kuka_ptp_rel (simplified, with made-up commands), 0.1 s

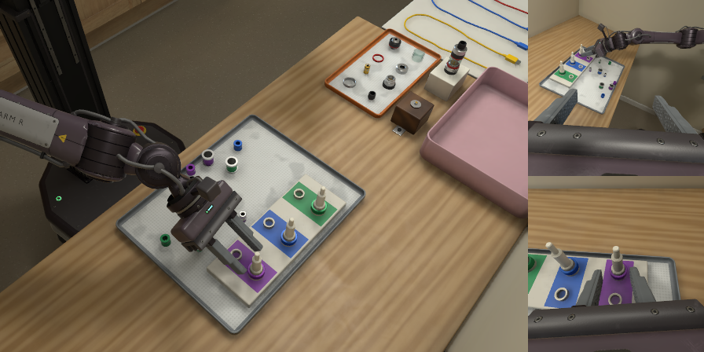R joints 41 35 -51 70 -16 -31 -116, 734 -236 54, 78 6 -62, 8 -100 1, 39. L joints 71 64 -59 90 -65 45 -124, 536 185 316, 7 -89 -45, -96 -18 21, 110. Torso joints 811. Camera 952 -529 790, -32 49 -81, 81 59 4

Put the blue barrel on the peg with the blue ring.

R: PTP_REL {A1 -2.12, A2 1.49, A3 -0.44, A4 5.39, A5 1.85, A6 -4.42, A7 1.59}
R: GRIP(36.1)
L: PTP_REL {A1 0.05, A2 -0.08, A3 -0.06, A4 -0.14, A5 -0.05, A6 0.01, A7 -0.07}
